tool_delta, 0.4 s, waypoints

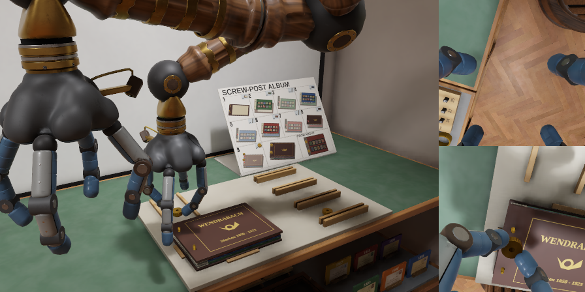R -101 408 731, 0 100 0, 100 0 -5, 18, tips 0 -18 178, 118 0 177, 0 19 178, -115 0 177. L -188 237 425, 1 100 0, 100 -1 7, 114, tips 0 67 179, 66 0 179, 0 -66 179, -66 0 179. Base. Camera 506, -1 34 94, 100 2 0

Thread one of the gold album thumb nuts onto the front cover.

R502502500500500500485t500511494i501500500m500484491r500500500 L501501500500500500501t500500500i500500500m500500500r500500500 B500500500
